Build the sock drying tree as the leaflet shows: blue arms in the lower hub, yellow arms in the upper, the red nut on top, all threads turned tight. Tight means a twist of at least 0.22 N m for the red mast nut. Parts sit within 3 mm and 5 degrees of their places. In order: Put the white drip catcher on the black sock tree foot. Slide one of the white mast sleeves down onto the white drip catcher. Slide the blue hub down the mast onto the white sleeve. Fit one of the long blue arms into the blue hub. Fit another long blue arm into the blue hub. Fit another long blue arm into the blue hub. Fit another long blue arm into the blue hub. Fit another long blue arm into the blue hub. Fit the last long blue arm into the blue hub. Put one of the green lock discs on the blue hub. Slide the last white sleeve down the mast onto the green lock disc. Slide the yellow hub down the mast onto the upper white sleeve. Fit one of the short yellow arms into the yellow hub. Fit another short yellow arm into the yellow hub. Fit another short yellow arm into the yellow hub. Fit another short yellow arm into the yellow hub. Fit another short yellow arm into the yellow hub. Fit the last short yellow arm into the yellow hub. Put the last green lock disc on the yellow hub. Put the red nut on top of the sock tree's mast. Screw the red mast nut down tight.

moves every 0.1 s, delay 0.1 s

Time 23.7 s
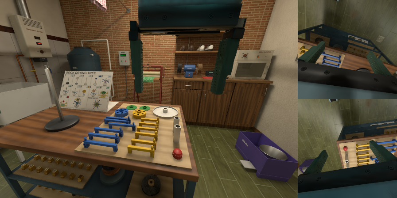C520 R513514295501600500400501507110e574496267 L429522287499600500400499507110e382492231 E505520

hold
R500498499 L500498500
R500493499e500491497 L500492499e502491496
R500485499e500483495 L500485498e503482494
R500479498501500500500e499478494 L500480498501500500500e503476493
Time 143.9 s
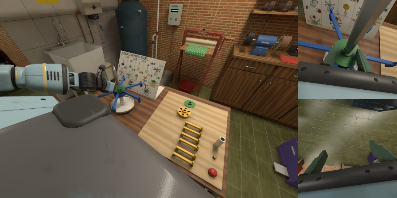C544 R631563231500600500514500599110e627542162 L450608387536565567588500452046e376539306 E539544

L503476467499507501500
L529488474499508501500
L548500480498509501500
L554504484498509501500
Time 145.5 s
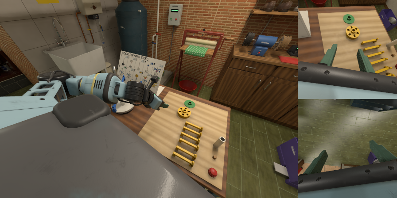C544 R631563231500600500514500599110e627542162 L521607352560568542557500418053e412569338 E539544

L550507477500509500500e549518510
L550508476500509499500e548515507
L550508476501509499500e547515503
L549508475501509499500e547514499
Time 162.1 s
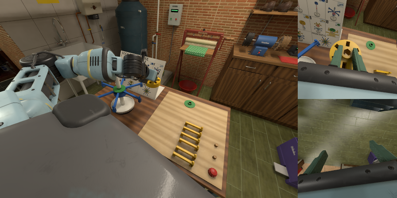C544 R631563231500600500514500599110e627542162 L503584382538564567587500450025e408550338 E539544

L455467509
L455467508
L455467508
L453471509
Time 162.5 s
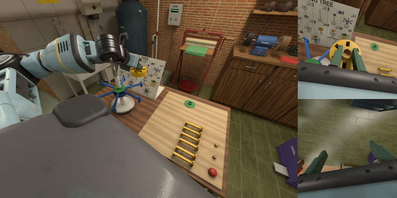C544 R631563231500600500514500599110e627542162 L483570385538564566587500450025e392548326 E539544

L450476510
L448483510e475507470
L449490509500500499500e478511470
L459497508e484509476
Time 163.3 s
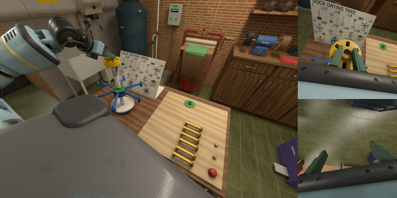C544 R631562231500600500514500599110e627542162 L451561390539564566587499450025e375551305 E539544

hold
L501508500500499501500
L502514500
L502517500
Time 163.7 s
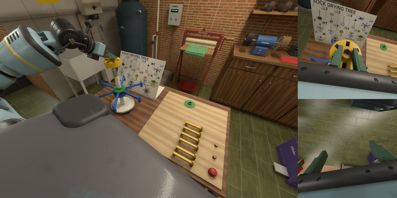C544 R631563231500600500514500599110e627542162 L451563391538564567587500450025e376551306 E539544

L501516500
L500516500
L500518500
L499523500
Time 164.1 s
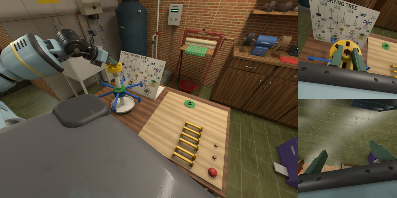C544 R631563231500600500514500599110e627542162 L452570391537564567587500451025e375551304 E539544

L500527500
L500522500
L500515500
L500507500
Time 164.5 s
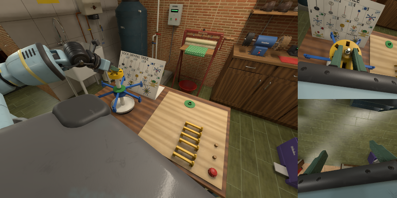C544 R631563231500600500514500599110e627542162 L452580391538564567587500450025e374551302 E539544

L500502500
hold
hold
L500500500
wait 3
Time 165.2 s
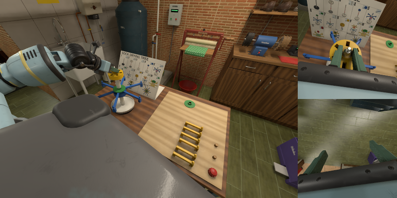C544 R631563231500600500514500599110e627542162 L452581391538564567587500450025e374551302 E539544

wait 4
L500500500500500500520
hold
hold
hold
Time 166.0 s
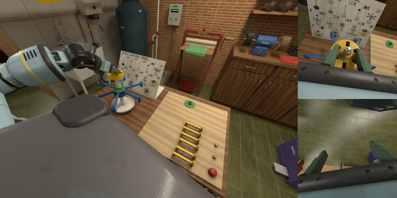C544 R631563231500600500514500599110e627542162 L452581391538564567587500450045e374551302 E539544

L499499498
L494495490
L489491479500501502500
L488488467499505507500
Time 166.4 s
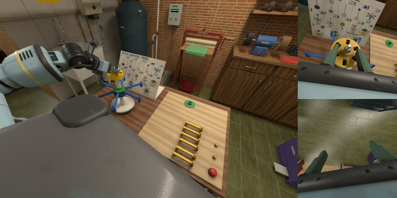C544 R631563231500600500514500599110e627542162 L450579387538564567587501450045e373551300 E539544

L495492461498509513500
L517506468498512515500
L538519478498513515500
L547526482497513515500
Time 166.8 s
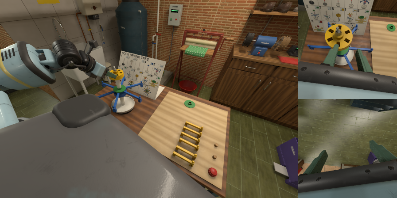C544 R631563231500600500514500599110e627542163 L453579374534572560578514439045e371550296 E539544

L547526482497512514500
L545525480497512513500
L545525478497513513500
L545526478497514513500
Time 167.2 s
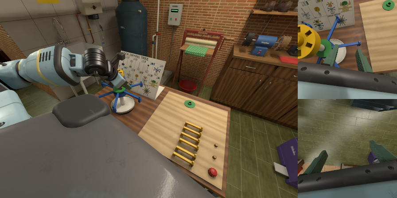C544 R631563231500600500514500599110e627542162 L473590366528581551561526425045e381548314 E539544

L545526478496515513500
L544525478496515512500e548504539
L543525477496515511484e550503534
L542524476496515511500e553504530
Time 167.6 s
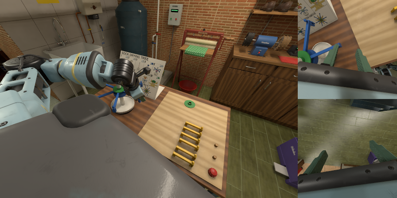C544 R631563231500600500514500599110e627542162 L492601356523589540538530412045e400551333 E539544

L542525474495515511500
L542525474495516510500
L542524473495516510500
L541524472495516509500
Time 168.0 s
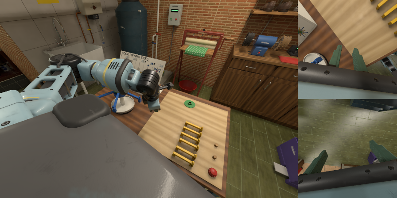C544 R631563231500600500514500599110e627542162 L511612346516594529511528405029e423554345 E539544

L541525472494517508500e555508507
L541524471494517508500
L540523471494517508500
L539523469493518507500
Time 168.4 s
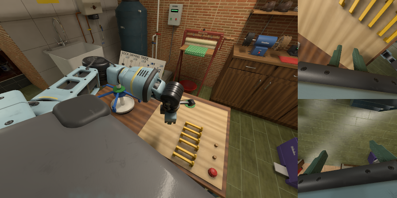C544 R631563231500600500514500599110e627542162 L529622333509598517484519403029e448557349 E539544

L538524469492518506500
L538523470493517506500
L536521472494515505500
L529515478495511503500
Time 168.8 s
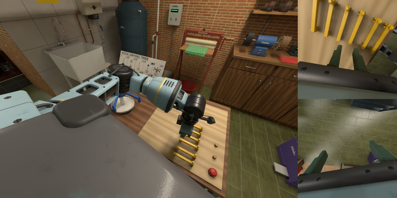C544 R631563231500600500514500599110e627542162 L547633319501600504456504410029e475565343 E539544

L519510485496507501500
L509504493498503500500
hold
L500500500
